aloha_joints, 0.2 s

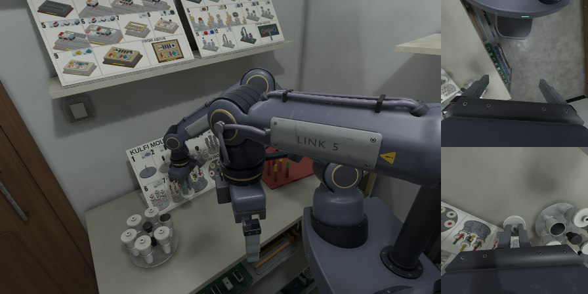R joints 8 37 -12 78 -14 60 18, 528 -373 149, -1 0 -100, 49 87 0, 15. L joints -41 20 0 86 -15 88 43, 377 24 376, 0 0 -100, 0 100 0, 110. Torso joints 587. Base. Camera 424 317 727, -5 -86 -51, -99 11 -9
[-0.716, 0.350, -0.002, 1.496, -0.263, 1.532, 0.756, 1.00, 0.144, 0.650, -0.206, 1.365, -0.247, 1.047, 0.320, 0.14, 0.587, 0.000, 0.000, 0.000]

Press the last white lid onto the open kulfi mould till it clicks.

[-0.716, 0.350, -0.002, 1.496, -0.262, 1.532, 0.756, 1.00, 0.068, 0.777, -0.191, 1.186, -0.234, 1.125, 0.401, 0.00, 0.587, 0.000, 0.000, 0.000]
